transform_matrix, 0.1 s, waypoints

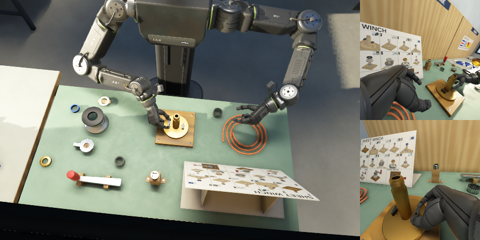R 416 16 835, 4 69 -72, 100 -5 0, 13, tips 13 21 104, 12 56 105, 6 37 59, -8 34 52, -18 33 48. L 398 293 950, -21 -80 -57, -97 26 -1, 25, tips 13 -13 105, 13 -65 106, 6 -37 62, -8 -34 55, -18 -33 50. Camera 840 64 1819, -41 0 -91, -9 100 4
right matrix: 0.033 0.999 0.037 0.416 0.718 -0.049 0.695 0.016 0.696 0.004 -0.718 0.835; gripper: 0.013; thumb: 0.013 0.021 0.104; index: 0.012 0.056 0.105; middle: 0.006 0.037 0.059; ring: -0.008 0.034 0.052; little: -0.018 0.033 0.048
left matrix: -0.151 -0.966 -0.209 0.398 -0.549 0.258 -0.795 0.293 0.822 -0.005 -0.569 0.950; gripper: 0.025; thumb: 0.013 -0.013 0.105; index: 0.013 -0.065 0.106; middle: 0.006 -0.037 0.062; ring: -0.008 -0.034 0.055; little: -0.018 -0.033 0.050

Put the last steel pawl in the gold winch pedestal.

right matrix: 0.036 0.999 0.039 0.417 0.719 -0.053 0.693 0.016 0.694 0.004 -0.720 0.822; gripper: 0.000; thumb: 0.013 0.024 0.104; index: 0.014 0.052 0.104; ring: -0.008 0.035 0.052; little: -0.018 0.033 0.049
left matrix: -0.151 -0.966 -0.209 0.398 -0.549 0.258 -0.795 0.292 0.822 -0.005 -0.570 0.950; gripper: 0.026; index: 0.013 -0.066 0.106; middle: 0.006 -0.037 0.061; ring: -0.008 -0.033 0.055
